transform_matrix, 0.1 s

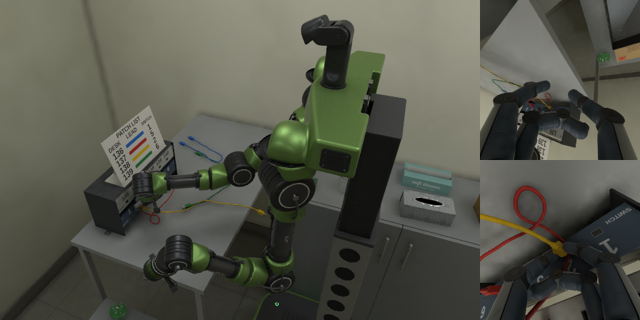R 694 86 966, 57 -6 -82, 44 86 24, 0, tips 0 -11 145, 12 12 143, -12 -22 96. L 430 344 1020, 35 -50 -79, 57 78 -24, 5, tips 0 21 146, 12 -23 146, -12 22 97. Base. Camera -89 918 1998, 31 -74 -60, -92 -39 0
right matrix: -0.691 0.445 0.569 0.694 0.503 0.862 -0.062 0.086 -0.519 0.243 -0.820 0.966; gripper: 0.000; thumb: 0.000 -0.011 0.145; index: 0.012 0.012 0.143; middle: -0.012 -0.022 0.096
left matrix: -0.738 0.574 0.354 0.430 0.367 0.782 -0.503 0.344 -0.566 -0.241 -0.789 1.020; gripper: 0.005; thumb: 0.000 0.021 0.146; index: 0.012 -0.023 0.146; middle: -0.012 0.022 0.097
base: 0.000 0.000 0.000

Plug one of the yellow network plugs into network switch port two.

right matrix: -0.684 0.446 0.577 0.694 0.507 0.860 -0.064 0.085 -0.524 0.248 -0.814 0.965; thumb: 0.000 0.007 0.137; index: 0.012 -0.007 0.134; middle: -0.012 -0.021 0.097
left matrix: -0.739 0.573 0.353 0.431 0.367 0.783 -0.503 0.344 -0.564 -0.242 -0.789 1.019; gripper: 0.004; index: 0.012 -0.024 0.146; middle: -0.012 0.022 0.098
